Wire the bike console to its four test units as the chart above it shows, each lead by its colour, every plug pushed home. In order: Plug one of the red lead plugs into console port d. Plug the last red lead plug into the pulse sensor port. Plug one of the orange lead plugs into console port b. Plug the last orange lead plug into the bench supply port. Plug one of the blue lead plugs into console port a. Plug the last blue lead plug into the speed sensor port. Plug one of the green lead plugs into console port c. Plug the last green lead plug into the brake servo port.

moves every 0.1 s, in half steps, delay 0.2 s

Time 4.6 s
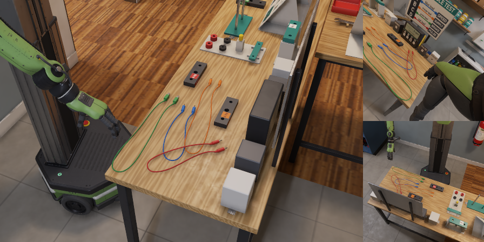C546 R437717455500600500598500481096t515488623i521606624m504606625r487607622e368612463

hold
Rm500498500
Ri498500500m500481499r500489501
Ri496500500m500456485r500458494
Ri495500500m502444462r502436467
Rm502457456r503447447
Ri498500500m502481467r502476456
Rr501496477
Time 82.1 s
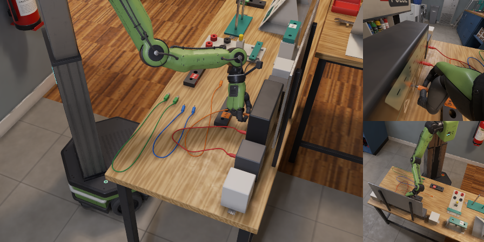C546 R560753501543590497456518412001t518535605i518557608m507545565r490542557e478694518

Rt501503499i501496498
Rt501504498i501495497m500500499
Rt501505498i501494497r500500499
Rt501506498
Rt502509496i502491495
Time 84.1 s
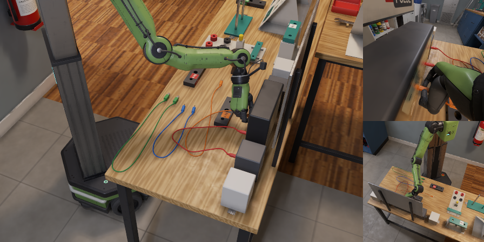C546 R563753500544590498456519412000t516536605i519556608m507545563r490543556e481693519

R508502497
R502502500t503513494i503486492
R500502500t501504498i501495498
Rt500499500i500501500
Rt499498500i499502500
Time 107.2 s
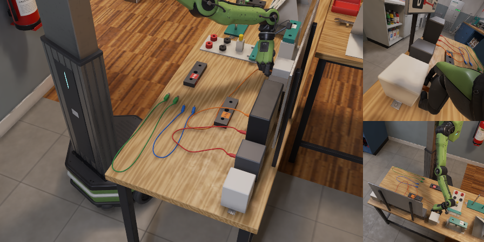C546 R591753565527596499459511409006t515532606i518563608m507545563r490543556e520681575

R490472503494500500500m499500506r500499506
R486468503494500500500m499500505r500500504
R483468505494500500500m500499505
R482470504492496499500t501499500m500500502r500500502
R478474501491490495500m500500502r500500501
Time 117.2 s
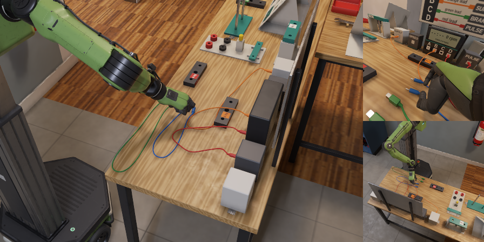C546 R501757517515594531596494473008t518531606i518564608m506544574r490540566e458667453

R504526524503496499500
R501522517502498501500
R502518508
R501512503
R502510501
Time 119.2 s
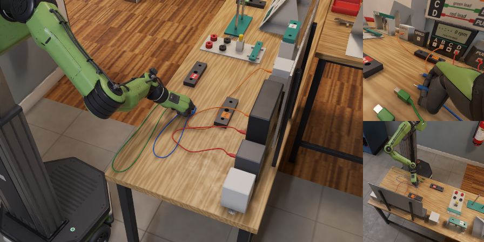C546 R501764521513594532597495476000t518535605i519556607m506544571r490540563e446686451

Rm500500497r500500497
Rm500500497
R501496498m500500497r500501497
R502488497
R506478494499500497500i501494497m500500497r500501498
R508470491t501504498i501496498r500501498
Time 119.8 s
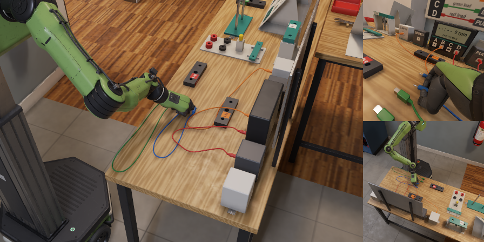C546 R502764521514594532597494476000t518535606i519556608m506544566r490541558e448684451

R509464485499502497500t501503499i501497499m500501498r500501499
R511460486499502497500m500501500r500501500
R512464491499504497500
R514468499500506496500t500504498
R526468500504512490500
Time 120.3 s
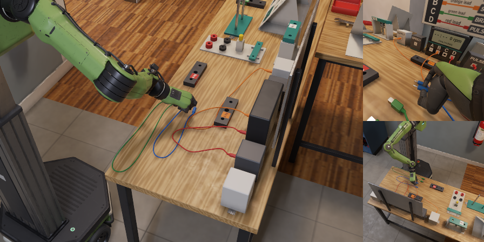C546 R505754518517593532596492474001t518535606i519557608m506545564r490542556e461663455

R538464495504518486500t500503499
R547462489504522482500
R551462486504524479500
R549464481505528480500
R547466477504530482500t501504498i500496498
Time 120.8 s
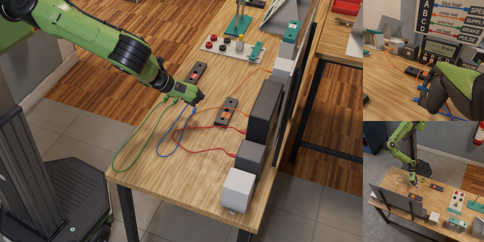C546 R515745517534589531589480459001t518534606i519556608m506545564r490542557e465657460

R543466475504530482500i500497498
R540470473505532484500i500496498
R532476470506534487500i501497498
R525484471505534489500i501496498
R516490474504532493500i501497498
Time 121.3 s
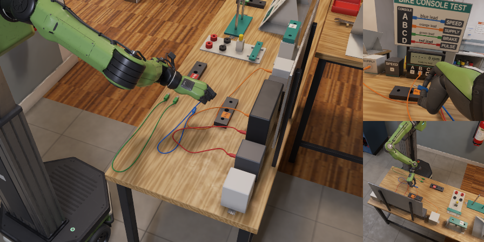C546 R526738510552582523573471438001t518535606i518557608m507545564r490542557e460669457

R509496477505530496500
R503502483506528499500
R500504488503526502500
R495510492502526504500
R490512496504526505500
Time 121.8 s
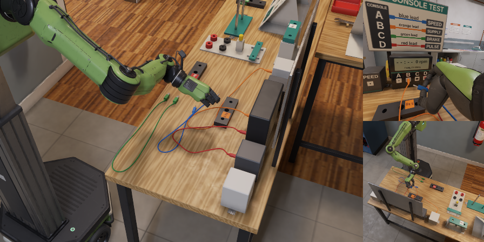C546 R529737504560580510550472418001t518535606i519557608m507545564r490542557e456682459

R486516503505526508500
R483518508505524510500
R480520514505522510500
R477518519505520510500
R479516520504516512500
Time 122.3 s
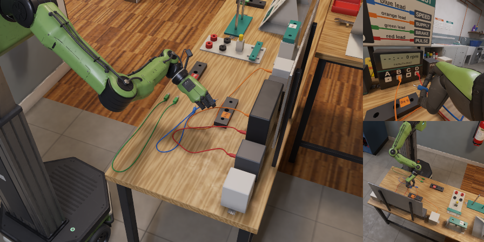C546 R526741504555583501534479408001t518535606i519557608m507545564r490542557e453694467

R483512520504512509500
R490508513503508507500
hold
hold
hold
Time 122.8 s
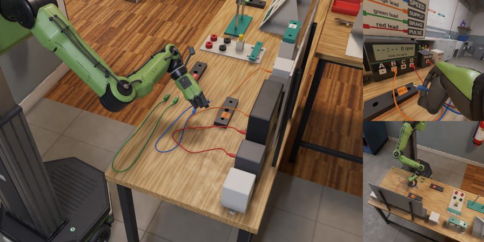C546 R522745508548587498525484404001t518535606i519557608m507545564r490542557e451700473

hold
hold
R500498500
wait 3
B503500499
B513500497
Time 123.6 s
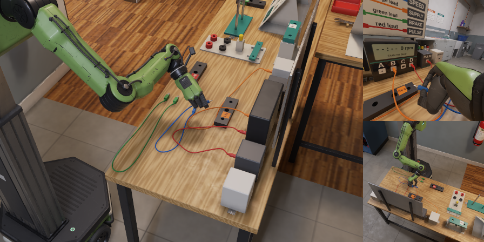C546 R522745508549587498525484404001t518535606i519557608m507545564r490542557e451700473

B527500494
B541500492
B553499489
B561499487
B564499488
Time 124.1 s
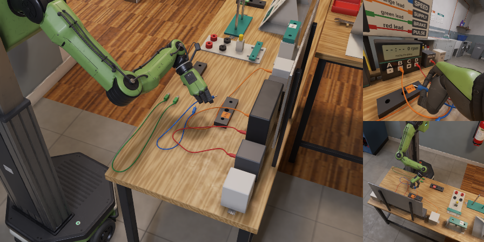C546 R530745518549587497523485404001t518535606i519557608m507545564r490542557e459700484

B563499489
R498498499500500500500 B559499489
B552499490
B540500494
B527500496
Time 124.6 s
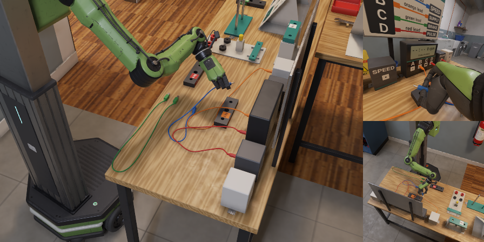C546 R547745537548587495519484403001t518535606i519557608m507545564r490542557e474700505

R497498496 B512500498
hold
hold
hold
hold
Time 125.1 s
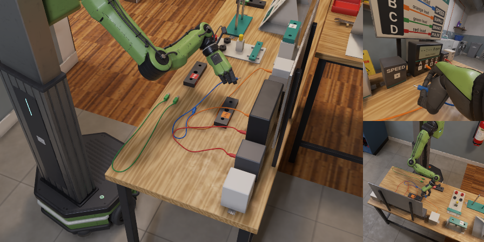C546 R550744540548587495518484403001t518535606i519557608m507545564r490542557e478700510

R505502487497508501500
R508504468496518500500
R511506454493526501500
R512508447492532503500
R508506446492534503500
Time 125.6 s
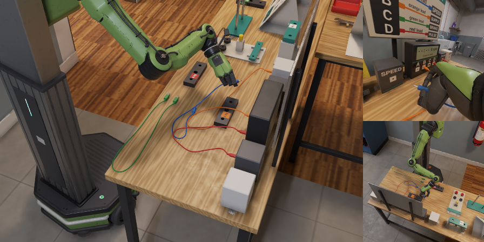C546 R552745535547587487507482402001t518535606i519557608m507545564r490542557e479700512

R504506445492534503500
R500506448491532504500
R501508451493532505500
R502510458495530506500
R502512465498528508500
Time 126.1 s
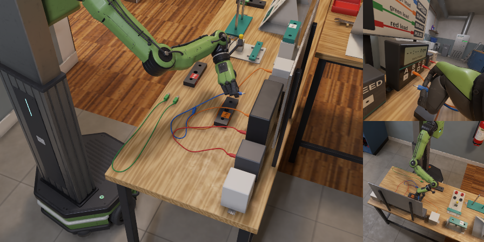C546 R552748520536587467477474406001t518535606i519557608m507545564r490542557e482700517

R505514478502524510500
R508516489504518509500
R506514497505510507500
R503510499503506506500
hold
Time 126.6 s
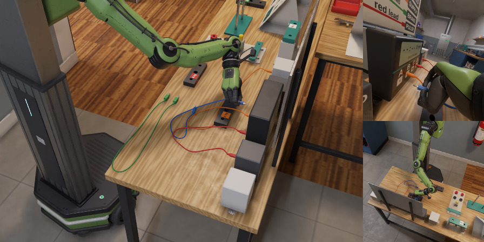C546 R553752515524590464464474410001t518535606i519557608m507545564r490542557e486700526

R502502501
hold
R500500500500500500500
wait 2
R509500496502502496500
R520500492505506496500
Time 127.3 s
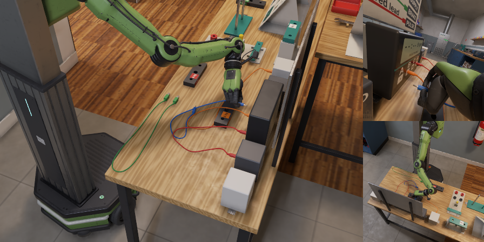C546 R554753515522591465463474411001t518535606i519557608m507545564r490542557e486699527

R532500487508508493500
R535502484508506493500
R527500487507504495500t501504498
R515500492505502496500i500495498
R509498496t501503499i500497498
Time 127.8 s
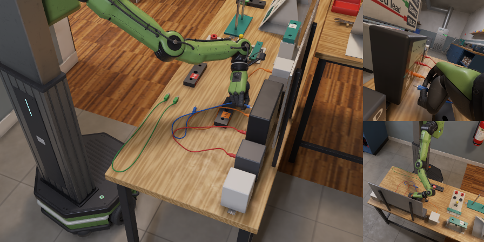C546 R560753512525592469458481411001t518535605i519557608m507545564r490542557e490696531

R506498497501500498500
R505498498
R504500500
R505500498503500499500
R508500497
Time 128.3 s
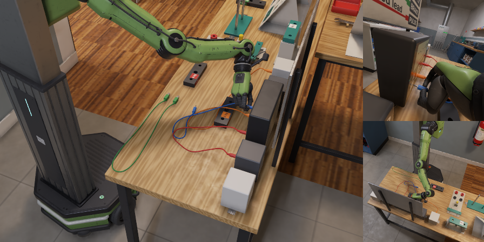C546 R562753511526592470457483411001t518535606i518557608m507545564r490542557e491695532

R509498496503500499500
R506498497
hold
R503500499t502504498i501496498
Rt502505498i501495498
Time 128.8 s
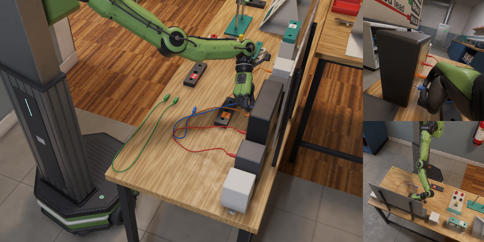C546 R564753511526592472457485411001t518535606i518557608m507545564r490542557e492694533

Rt502506497i501494497m500500499
R501500498500500500500t501508496i501492496
R501502498t502514493i503487492m500500501
Rt503518490i504484489m500500501
R505502498503500499500m500501500
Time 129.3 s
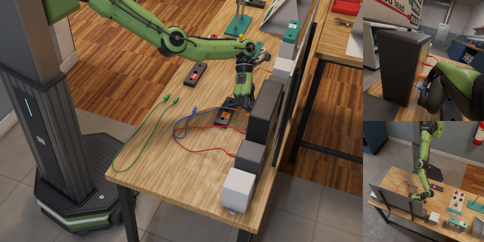C546 R564753511527592472457485411000t518535605i519556608m507545563r490542557e492694533

R509500496t503519489i504483489m500500499r500501499
R511500492503500499500
R512500490503500499500
R513500493504500497500
R516500490505500498500
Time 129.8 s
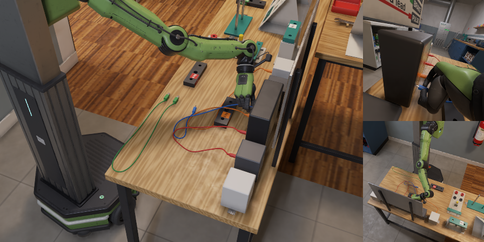C546 R565753510527593474457487411000t517536605i519556608m507545563r490543556e493693534

R516500490505500498500
R519500490
R519502490505500498500t503517490i504482488
R516502490505500498500
hold
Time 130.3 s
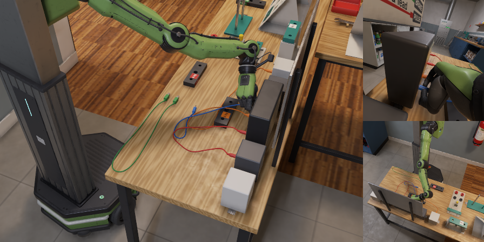C546 R567753510528593477457491410000t515536605i519556608m507545563r490543556e495691535

R514502491
hold
hold
R511502497
R509502496
hold
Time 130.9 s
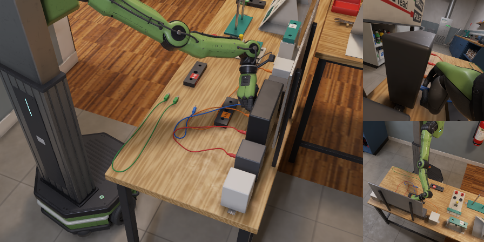C546 R568753509529593477456492410000t514537605i518557608m507545563r490543556e495690536

R509502496
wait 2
R516492504497492496500t503509496i502490495
R522482514493484492500t500501500i500499500
R526472527492474489500t500498500i500501500
R519466541492470489500t499495502i500500498
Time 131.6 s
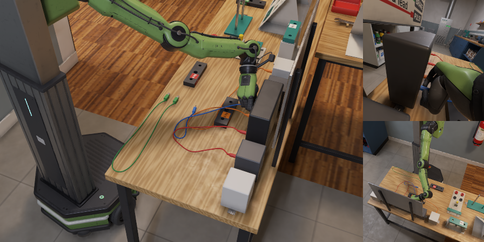C546 R568752510531592476459491409000t514537605i518558610m507545563r490543556e493692533

R512462551491466486500t499493501i501497496
R501470555492464489500t501495501i501497495m500499503r500499502
R480482555492466494500t503497500i500502498m500500506r500499505
R466480557494466495500i500502500m500500506r500499505
R454484557495466497500m500500506r500499505
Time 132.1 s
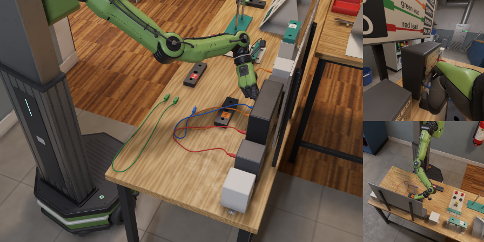C546 R571745521545587480484486402006t514532606i518562607m507544564r490543557e487696522

R445486557495466497500t502499501m500499505r500499505
R435490559496466500500t501499500m500499504r500499504
R426490556497466501500m500500503r500499503
R416492553498466504500r500499502
R408492551500466504500
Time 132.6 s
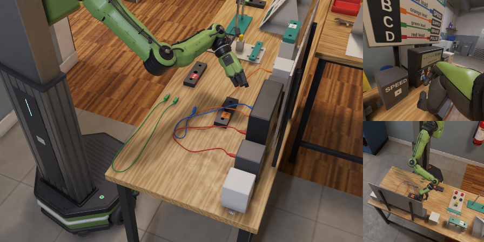C546 R558741536552585491513481403008t517530606i518564608m507543573r490541564e480697510

R404492547501466507500
R403490540501470507500
R416490531501474507500
R434492522501480507500
R462498512
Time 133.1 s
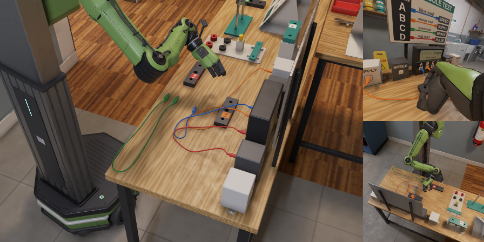C546 R534738548549587505541483411008t517530606i518564608m507544574r490540566e474694499

hold
R499502502
R501500503500500500500
B499500500
B491500500
